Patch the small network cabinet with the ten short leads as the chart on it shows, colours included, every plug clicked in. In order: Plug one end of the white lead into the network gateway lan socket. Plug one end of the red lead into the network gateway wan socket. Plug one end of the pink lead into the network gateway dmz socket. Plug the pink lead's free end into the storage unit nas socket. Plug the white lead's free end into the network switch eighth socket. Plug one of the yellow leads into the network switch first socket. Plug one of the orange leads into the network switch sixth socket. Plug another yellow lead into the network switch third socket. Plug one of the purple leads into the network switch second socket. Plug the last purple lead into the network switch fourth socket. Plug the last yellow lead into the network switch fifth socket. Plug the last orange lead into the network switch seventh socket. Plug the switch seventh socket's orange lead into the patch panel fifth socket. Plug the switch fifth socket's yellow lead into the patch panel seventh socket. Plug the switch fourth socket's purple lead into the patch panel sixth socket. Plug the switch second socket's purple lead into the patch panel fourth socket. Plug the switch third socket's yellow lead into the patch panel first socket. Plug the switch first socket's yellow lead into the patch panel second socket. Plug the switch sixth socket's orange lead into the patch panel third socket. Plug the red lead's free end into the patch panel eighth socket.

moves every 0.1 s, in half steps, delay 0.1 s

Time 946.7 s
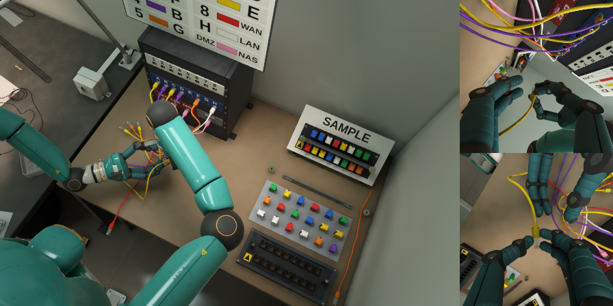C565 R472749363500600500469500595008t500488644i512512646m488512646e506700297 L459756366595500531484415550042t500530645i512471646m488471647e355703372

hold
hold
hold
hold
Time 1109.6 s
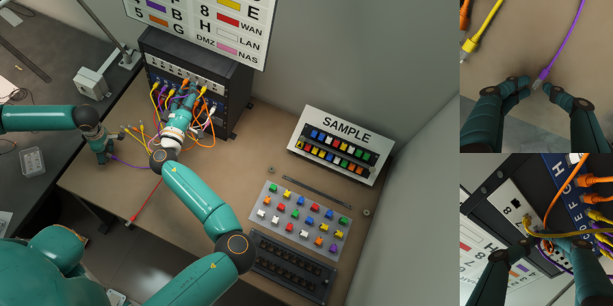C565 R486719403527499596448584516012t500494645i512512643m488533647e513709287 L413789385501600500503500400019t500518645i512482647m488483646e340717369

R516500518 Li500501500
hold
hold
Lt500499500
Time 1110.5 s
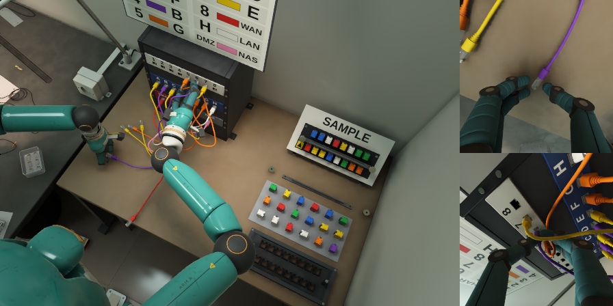C565 R487719404527499596448584516011t500495644i512513642m488533647e513710288 L413789384501600500503500400019t500518645i512482647m488483646e340717369

R519504519
R521504523
R524504524
R526504525
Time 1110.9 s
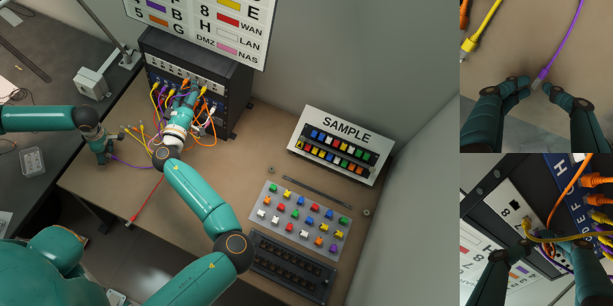C565 R487719405527499596448584516011t500495644i512513642m488533647e513710288 L412789384501600500503500400018t500518645i512482647m488483646e340717369

R527504526
R527504526
Lt500501500i500501499
R525504521
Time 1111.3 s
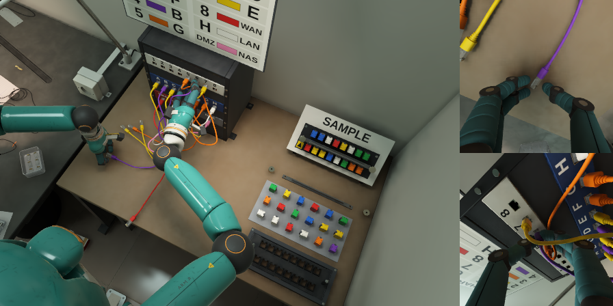C565 R487719406526499596448584515010t500496643i512513641m488533647e512710288 L412789384501600500503500400018t500518645i512482647m488483646e340717369

R512502510 Li500501500
R502500499
R497500495e502496499 Li500499501
R496500493e502496499 Lm500499501
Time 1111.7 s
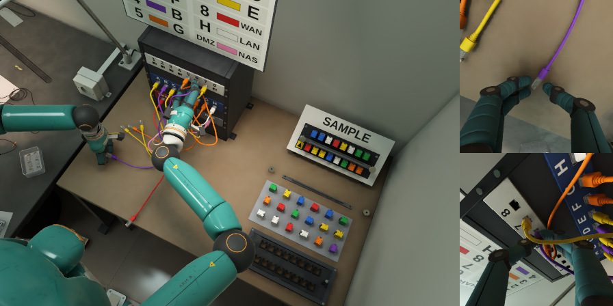C565 R487719405528499596448584516011t500495644i512513642m488533647e513710288 L412789385500600500503500400018t500519645i512484646m488484646e340717369

R496500493e502498499 Lm500498501
Lt500500501i500497501
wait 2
Rt500497499i500497497m500511499 Li500497501m500498500
Rt500485499i500511498m500521500 Li500497501m500498500
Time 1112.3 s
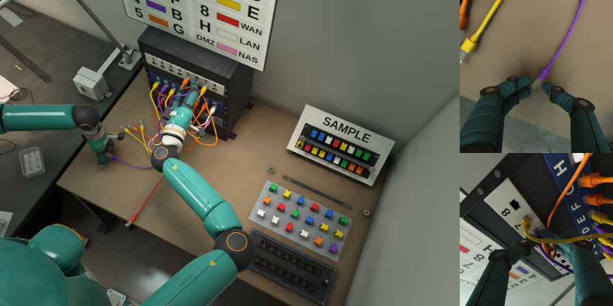C565 R487719405528498596448584516011t500494645i512513643m488533647e513709288 L413789385500600499502499400019t500519646i512483646m488483647e340717369

Rt500489496i500510497 Lm500498500
Rt500485498i500510497 Lt500499500m500499500
Rt500485501i500514499 Lm500501500
Rt500488503i500510503
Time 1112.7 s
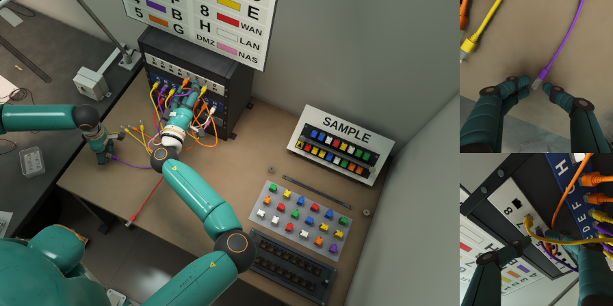C565 R487719404528498596448584517041t500480642i512523640m488553647e513709288 L413789384500600500502500400020t500518646i512482647m488481647e340717369

Ri500504505
Ri500499504
Ri500500504
hold
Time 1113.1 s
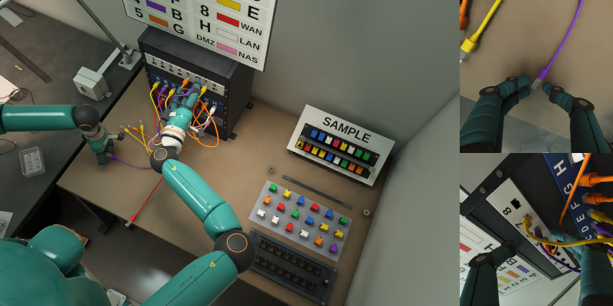C565 R487719404528498596448584516053t500470645i512528644m488553647e513709288 L413789384500600500502500400019t500518646i512482647m488482647e340717369

hold
Ri500501501
R499500498 Lt500501500
R488500477494500489500
R479502455489500479500t500499500
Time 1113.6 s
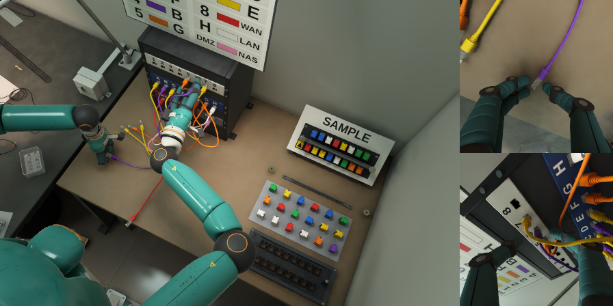C565 R486719404528498596448584516054t500470645i512529646m488553647e513709288 L413789384500600500502500400019t500518646i512482647m488482647e340717369

R480502454484500465500
R490504464480500457500
R494504471476500454500
R493508474476500454500
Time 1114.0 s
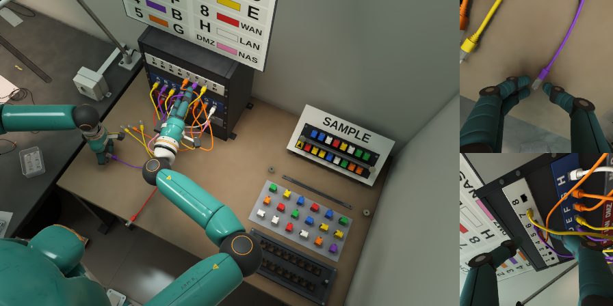C565 R483720395528503596470595506055t500469645i512529646m488554647e516704285 L413789385500600500502500400019t500519645i512483646m488483647e340717369

R498506474476500454500
R503506471476500454500e504452500
R507504467478500453500e505450497
R508504464479500455500 Lt500499500
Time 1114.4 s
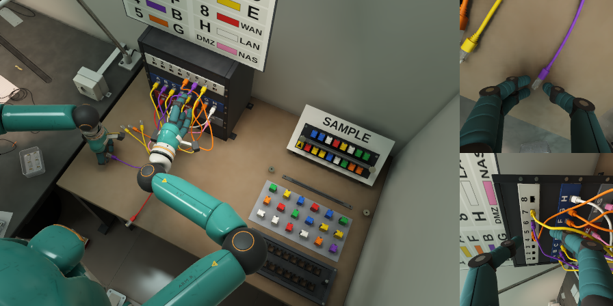C565 R482721388530510595505599488055t500469645i512529646m488554647e517694285 L413789385500600500502500400019t500519645i512483646m488483647e340717369

R509504457481500463500 Lm500499500
R512502449486500473500
R511502440499500503500 Li500497502
R508502433515500533500
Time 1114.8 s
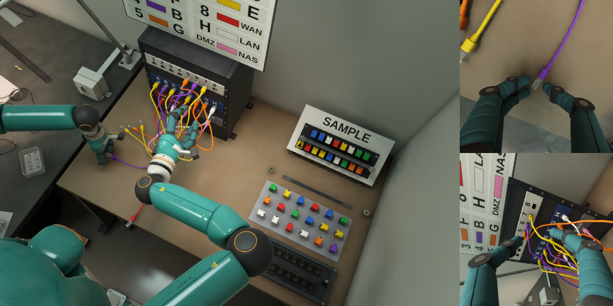C565 R484722377533514593532591474055t500469645i512529646m488553647e521687280 L413789385500600500502500400019t500519645i512483646m488482646e340717369

R504502430522502547500
R499502433524502546500
R495502439522500543500
R495504448519500537500 Lt500501500
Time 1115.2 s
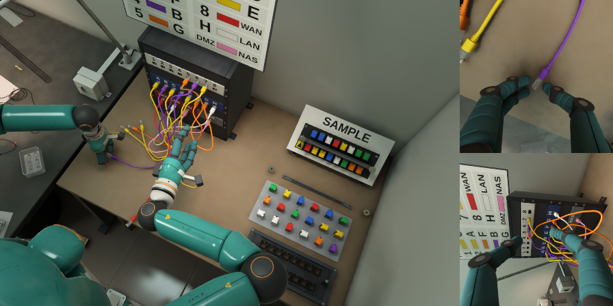C565 R484722362530510595501599490055t500469645i512529646m488554647e528695268 L413789385500600500503500400018t500518645i512483647m488482647e340717369

R498500470511500521500 Lm500501500
Li500496501
hold
R501502502500500500500
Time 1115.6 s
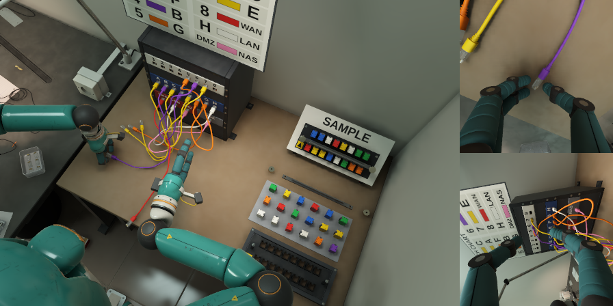C565 R484722356529507596487599497055t500469645i512529646m488554647e529697264 L413789385500600500503500400019t500519645i512483647m488483646e340717369

Lt500496500i500502501m500504500
L500504500i500504500m500505500
L500502500t500495500i500505500m500505500
Lt500495500i500505500m500505500
Lt500495500i500505500m500505500
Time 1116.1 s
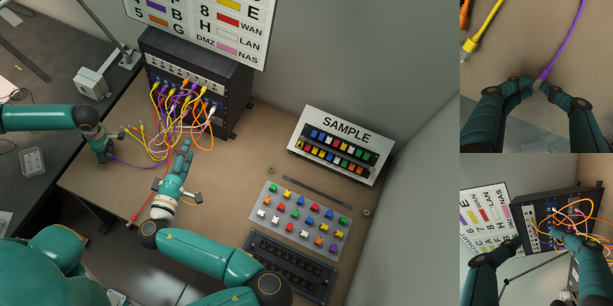C565 R484722356529507596487599497055t500469645i512529646m488554647e529697264 L413789385500600500503500400011t500514645i512486647m488487647e340717369

Lt500495500i500505500m500505500
Lt500495500i500505500m500505500
Lt500499500i500501500m500505500
Lt500495497i500504498m500503498
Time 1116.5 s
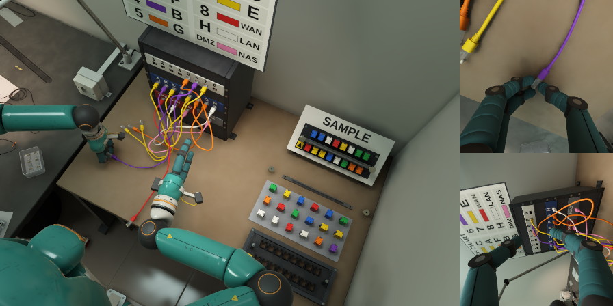C565 R484722356529507596487599497055t500469645i512529646m488554647e529697264 L413788385500600500503500400002t500510646i512489647m488493647e340717369

Lt500491495i500508496m500505497
Lt500487493i500511495m500507495
Lt500489495m500506497
Li500511496
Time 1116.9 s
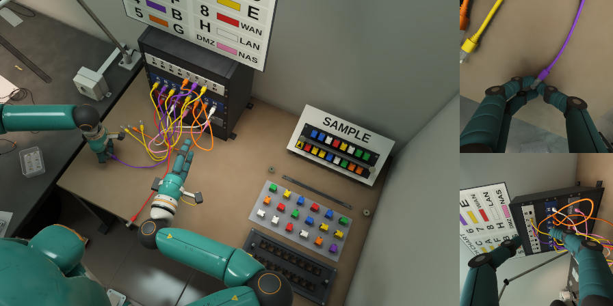C565 R484722356529507596487599497055t500469645i512529646m488554647e529697264 L413789385500600500503500400000t500507644i512490646m488498644e340717369

hold
hold
R487510500498490488500t500501500m500493499 Li500512495
R470520500495478473500m500489499e500492500
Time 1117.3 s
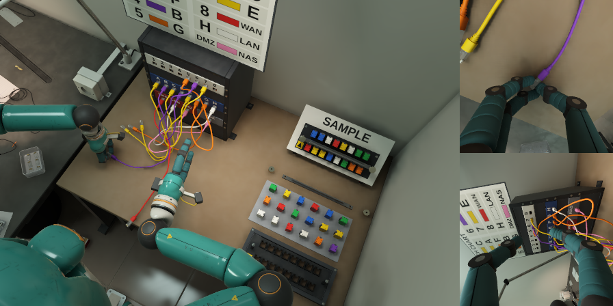C565 R484722356529507596487599497055t500469645i512529646m488554647e529697264 L413789385500600500503500400000t500507644i512490646m488499644e340717369

R461528498496470462500m500489500e500490500
R455530496497466456500m500488500
R453530497498466454500m500488500
R452532498501466454500m500488500
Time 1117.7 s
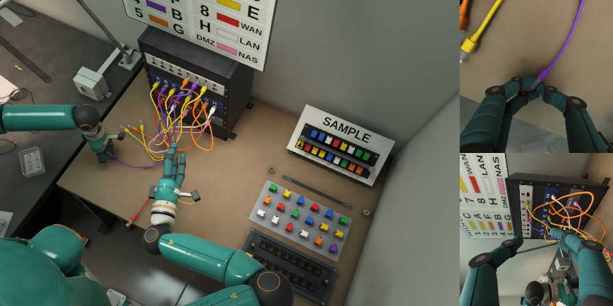C565 R476727356510504599515599494048t500470645i512529646m488542647e529696264 L413789385500600500503500400000t500507644i512490646m488499644e340717369

R452532498505464454500t500504500i500497500m500499500
R454530499506466456500t500513497i500490498m500494499
R468522499506476468500t500501500i500499500m500498500
R479514499504484482500t500495501i500503500m500496500
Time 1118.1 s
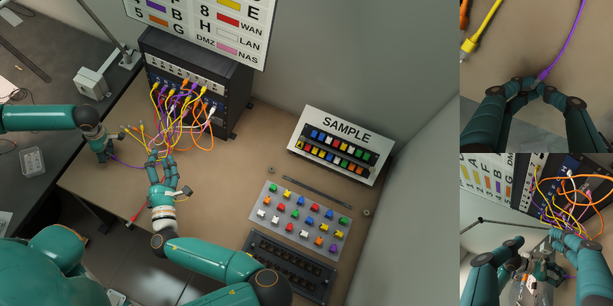C565 R464735356484502599551586506034t500477644i512524646m488532646e528696265 L413789385500600500503500400000t500507644i512490646m488499644e340717369

R486510498502490487500i500505501
R488510499502492487500
R487508500503490489500
R487508500503490489500
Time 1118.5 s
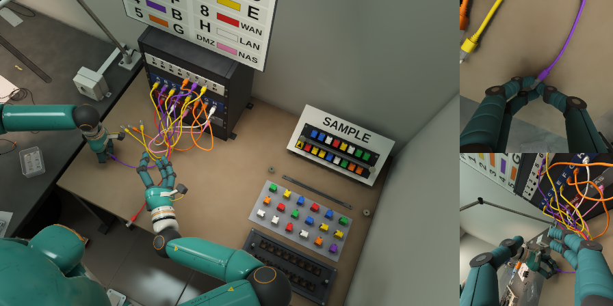C565 R461737356478502597558581512042t500470646i512528646m488530646e528696266 L413789385500600500503500400000t500507644i512490646m488499644e340717369

R487508500505490488500
R488508499505490488500 L500496500
R488510499503490489500e496496509 L500468500500502500500
R487508500505492488500 L504434498500508500500
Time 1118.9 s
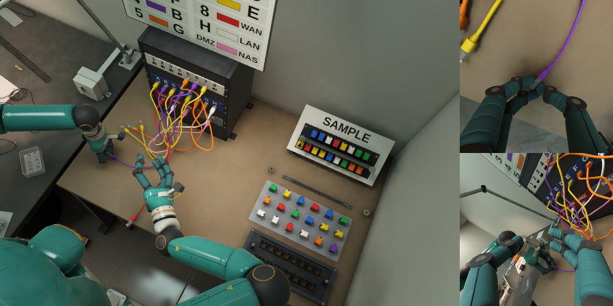C565 R457739356469501595564574520042t500470646i512528647m488529646e528697267 L413788384500600500502500400000t500507644i512490646m488499644e340716369

R487508500505492488500 L517414489500522500500e506452512
R487510500505490488500 L532408474498534501500e523450513
R487508500505490488500 L551414460498540501500e542458512
R488510499505492488500 L566424450498542501500
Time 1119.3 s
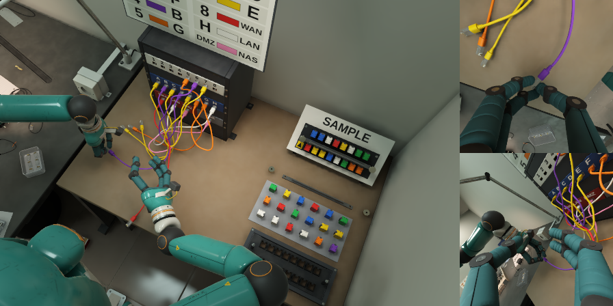C565 R454741356463500593569567527042t500470646i512528647m488529646e527697269 L417769381500600500484500401000t500507644i512490646m488499644e345706372

R488508499506492490500 L569430446498542501500
R488506499504492491500 L568430449500540500500
R490506498503494492500 L557442454500534500500
R493506499503494494500 L546454462500528500500
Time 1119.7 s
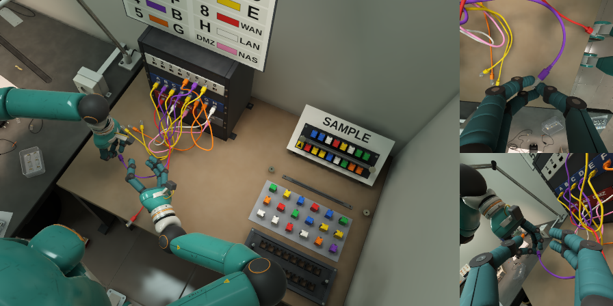C565 R451742356458500591572560534042t500470646i512528647m488529646e526697271 L432753369500600500454500411000t500507644i512490646m488499644e359699372

R492506502503494494500 L526474480500516500500
R492506502503494494500 L509492495
R491504500505494493500 L500502500497500499500
R493504499503494494500
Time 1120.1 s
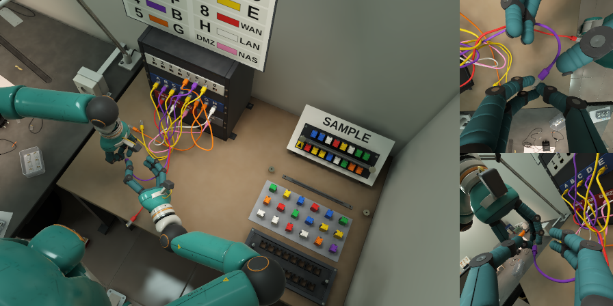C565 R450743356454500589574556539042t500470646i512528647m488529646e526698271 L437749365500600500446500416000t500507644i512490646m488499644e362698372

R496504500
R498502501501500497500 L500500500
hold
R500498500500500500500
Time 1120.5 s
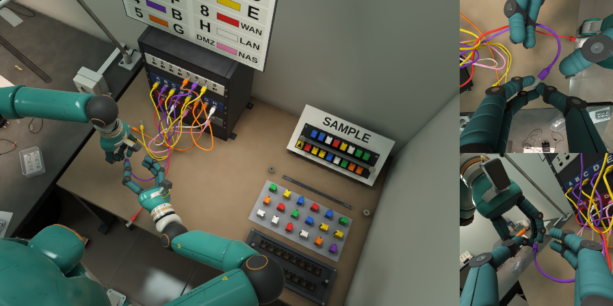C565 R449744356452500588575553541042t500470646i512528647m488529646e525698272 L437749365500600499446499416000t500507644i512490646m488499644e362698372

R497502499499500503500t500504500i500496500m500496500
R487514496496508509500t500512500i500489500m500489500
R473528492491514514500i500489500m500489500
R466534491490518515500t500505499i500496500m500497500
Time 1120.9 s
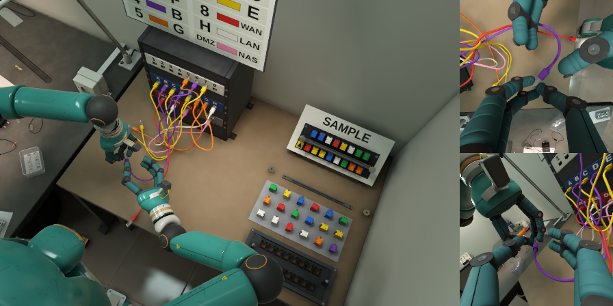C565 R447746355455500590574557537029t500477646i512523647m488523646e524703274 L437749365500600499446499416000t500507644i512490646m488499644e362698372

R466534495490518515500t500515494i500488496m500488496
R472524512492512511500t500504499i500497499m500498499e473534530
R480512526t500513495i500489496m500490497e476514531
R489502522t500494503i500503502m500502502 Lt500491496i500513494
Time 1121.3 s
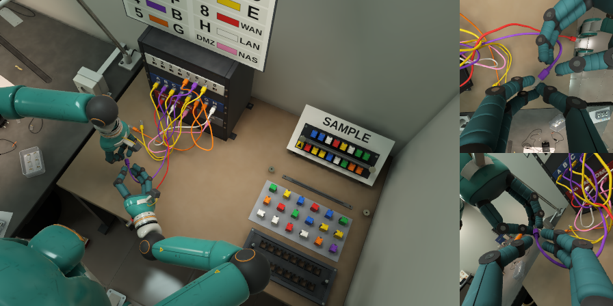C565 R441752355465502593571565526010t500488642i512514645m488515644e520710278 L437749365500600499446499416000t500507644i512490646m488499644e362698372

Rt500501500i500498500m500499500
Rt500491504i500506503m500504502
Rt500495502i500504501
R500502500t500508500i500489498m500510502
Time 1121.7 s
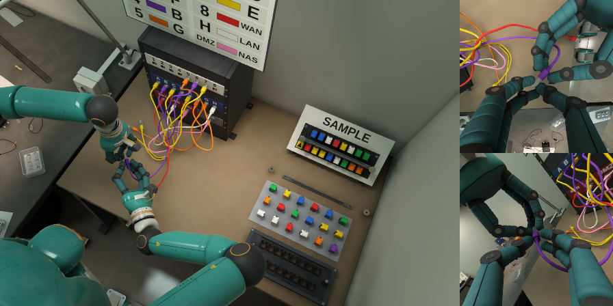C565 R440752358465502594571566525014t500484645i512515646m488516646e518710281 L437749365500600499446499416000t500507644i512490646m488499644e362698372

Rt500515497i500478490m500517501
Ri500478490
Rt500515494i500479488
Rt500518492
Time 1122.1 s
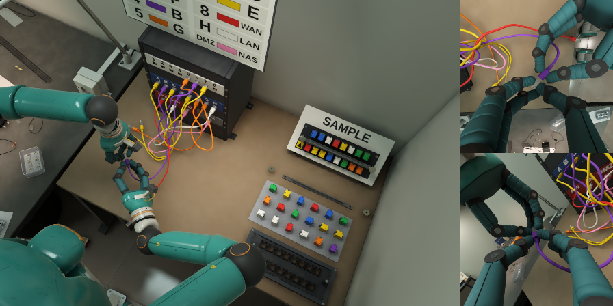C565 R439752358465502594571566525012t500489645i512509644m488529647e518710281 L437749365500600499446499416000t500508644i512491645m488499644e362698372

Ri500479488
Rt500516493
Lt500494498i500508497m500501500
Lt500498499i500506498m500498501
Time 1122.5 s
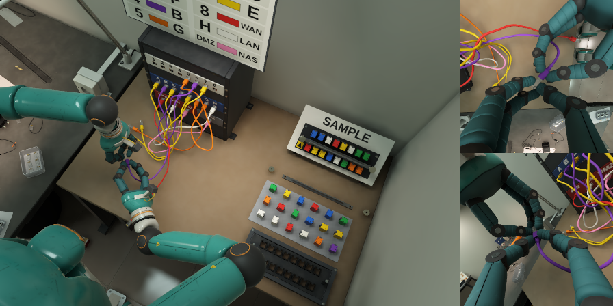C565 R439752358465502593571566525013t500491645i512509644m488533647e518710281 L437749365500600499446499416000t500508645i512491645m488499644e362698372

hold
hold
Lt500498499i500503499
Lt500499500i500501500m500501500
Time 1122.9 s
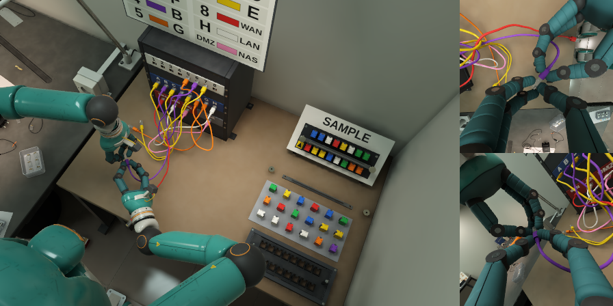C565 R439752358464502593571566525013t500491645i512509644m488533647e518710281 L437749365500600499446499416000t500509645i512491646m488497644e362698372

Lt500501500i500499500m500499500
Lt500503500i500497500m500498500
Lt500504500i500496500m500496500
Lt500508500i500492500m500489501
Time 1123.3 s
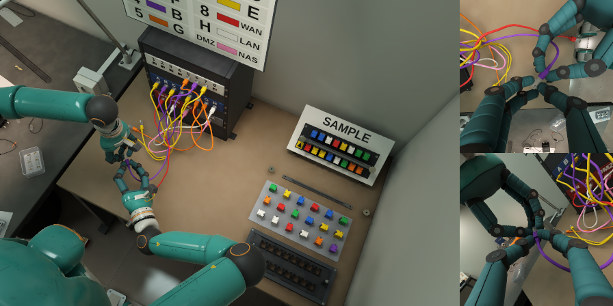C565 R439753358465502593571566525013t500491645i512509644m488533647e518710281 L437749365500600499446499416002t500511645i512488646m488496644e362698372

Lt500513500i500484500m500483501
Li500485500m500484502
Li500493500
Li500501500
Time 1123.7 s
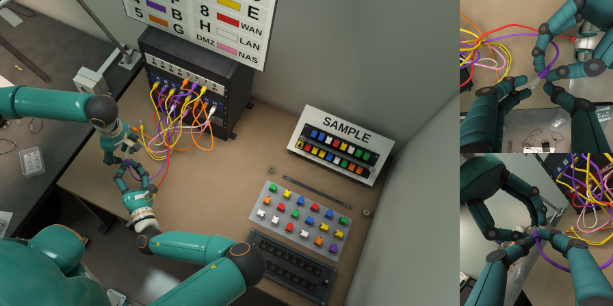C565 R440752358465502594571566525013t500491645i512509644m488533647e518710281 L437749365500600499446499416029t500523645i512474646m488480646e362698372

L500482500
L499448503
L478440509502498499500m500499500
L436466520500494500500
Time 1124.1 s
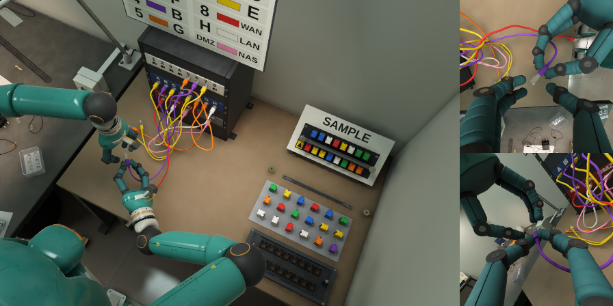C565 R440753358465502594571566525013t500491645i512509644m488533647e518710281 L436744365500600499446499416031t500524645i512476646m488478647e362696372

R505488504494504510500 L410504536500490500500
R515468510486510525500 L415536549500486500500e413510503
R525448514479514538500 L434560555498484501500
R531438516478516548500 L450576560498486501500
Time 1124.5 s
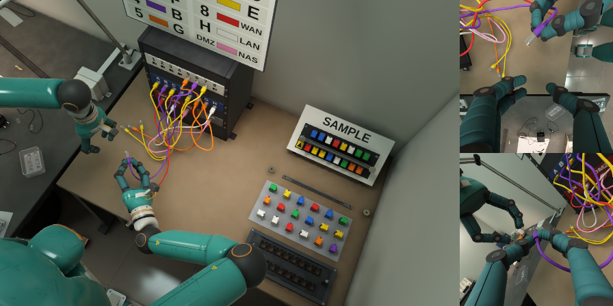C565 R442748360469504595563576517013t500491645i512509644m488533647e520707279 L419745374501600500453500412031t500524645i512476646m488477647e343696373

R533434516476518553500 L461586563500486500500
R534432518476520553500 L463588567501486502500
R533430519478522552500e511454490 L475580572501486502500
R533432519480524553500e508456494 L496568579502488499500
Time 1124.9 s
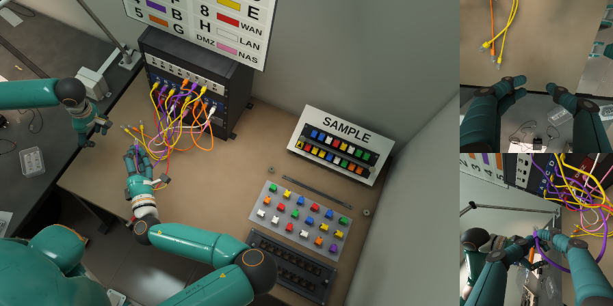C565 R449733363479511597529595495013t500491645i512509644m488533647e524698275 L410763389500600499463499407031t500524645i512476646m488477647e338704372

R535436520483524554500 L520554586
R533440519484522551500 L539542592502498499500
R531448529484524551500 L546530589
R529470546486526555500 L542524575
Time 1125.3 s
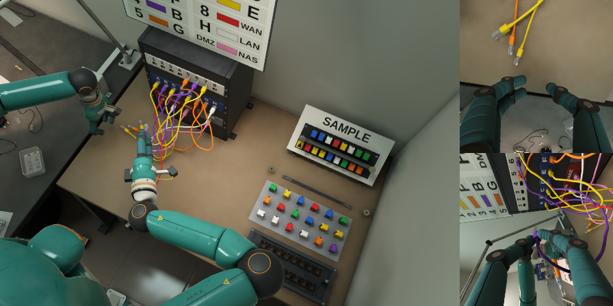C565 R457719367490517598488597482013t500491645i512509644m488533647e525691274 L415775408500600499467499405031t500524645i512476646m488477647e353709371

R528490562488526554500 L531516554
R530498570490526550500 L516506526
R533500580493522542500
R536504590496512522500
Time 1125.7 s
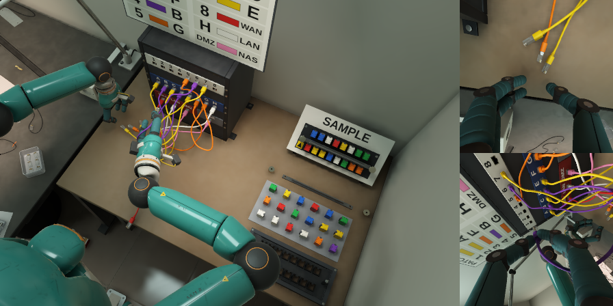C565 R464717381501524597447582480013t500491645i512509644m488533647e521695280 L420778417500600499467499406031t500524645i512476646m488477647e363709370

R536504590e478496532
R533502580
R526502563
R519502544 L500500500
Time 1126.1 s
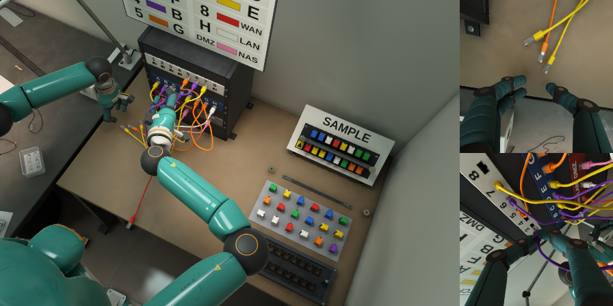C565 R471718400503525597441579481013t500491645i512509644m488533647e516694287 L420778417500600500467500406031t500524645i512476646m488477647e363709370

R512500528
R506500512
hold
hold
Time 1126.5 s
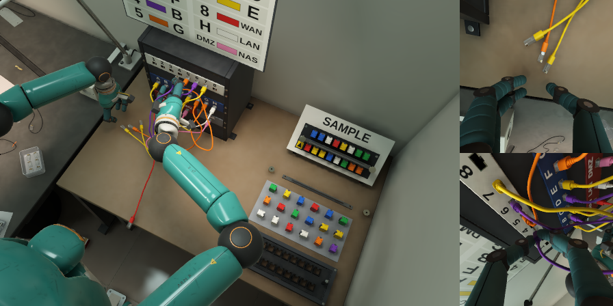C565 R474718405502525597442579481013t500491645i512509644m488533647e515694288 L420778417500600500467500406031t500524645i512476646m488477647e363709370

hold
hold
R501500506500504500500 L505512479500486500500t500496500i500504500m500505500
R503500510503506501500 L509524461500476500500
R501500511503504501500 L504538469500482500500t500496500m500505500e488516499
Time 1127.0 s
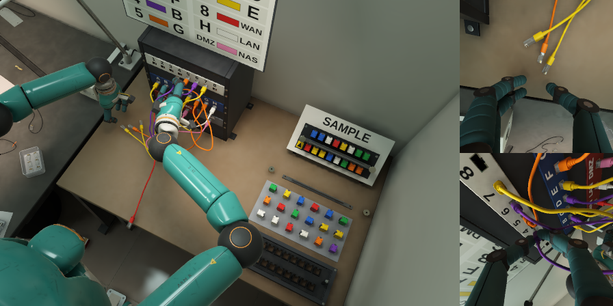C565 R474718406504525597441579482013t500491645i512509644m488533647e514695289 L421779414500600500474500404027t500523645i512478646m488479647e361711369

R505500509 L502546487500492500500t500497500i500504500
R506496503 L501542497t500497499i500502500m500502499
R506494499 L501532497t500499500m500501500
R508492498 L500516500t500497499i500501500m500503499
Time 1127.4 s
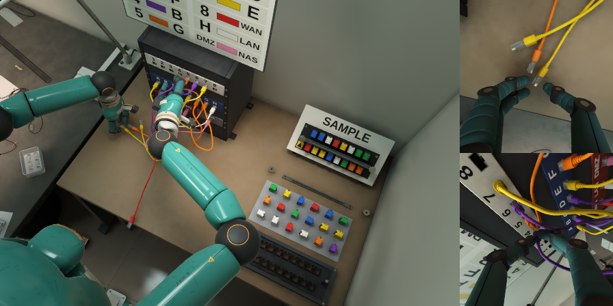C565 R475717407505524597441579484013t500491645i512509644m488533647e514695289 L421788411500600500479500402020t500519645i512482646m488483646e362715368

R508492498 Lt500492497i500505498m500506498
Lt500499500i500500501m500501500
R503498501502502499500 Lt500496499i500504499m500503499
R499500503509508495500 Lt500505503i500498502m500496502
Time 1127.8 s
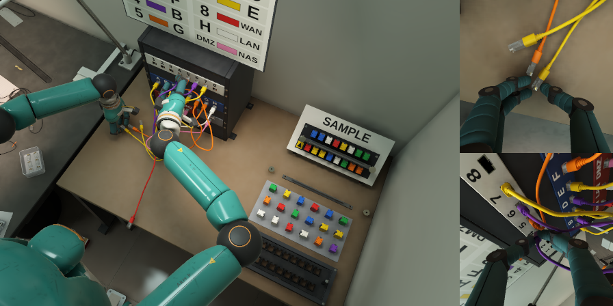C565 R476716407505524597441579483013t500491645i512510645m488533647e515694289 L421789411500600500479500402012t500514643i512484645m488486645e362715368

R496504502515516494500 Lt500504502
R495508503520518494500
R494508505520518494500 Li500497502
R495506507520518494500 Lt500503501m500497501
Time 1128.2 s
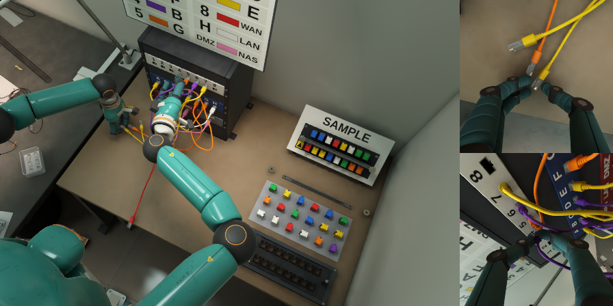C565 R475718407516513598443582498013t500492645i512510644m488533647e511703292 L421789411500600500479500402015t500517645i512484646m488484646e362715368

R495506507519518492500 Lt500503501
R495506507517514493500 Li500496501
R495506507513512495500 Lt500503500m500497500
R497504506509508495500
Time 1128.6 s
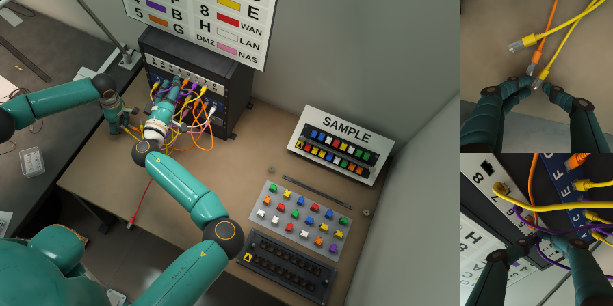C565 R474719408527502596447584513013t500492645i512510644m488533647e506709295 L421789411500600500479500402017t500518645i512484646m488483647e362715368

R497504506
Li500496502
hold
Lt500500501
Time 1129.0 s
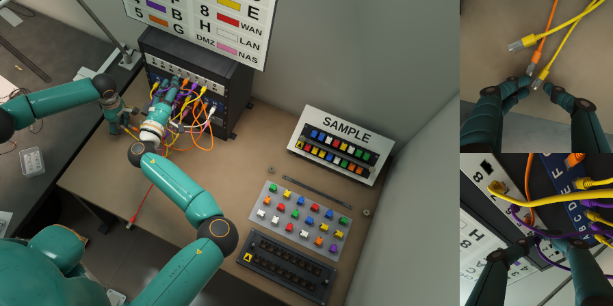C565 R473719408530497595449584518013t500492645i512510644m488533647e504712296 L421789411500600500479500402021t500520645i512483646m488481646e362715368

R500500504500500500500 Lt500499500m500501500
Lt500498500i500495502
R503500505 Lt500495500i500502501m500504500
R508500511 Lt500495500i500505500m500505500
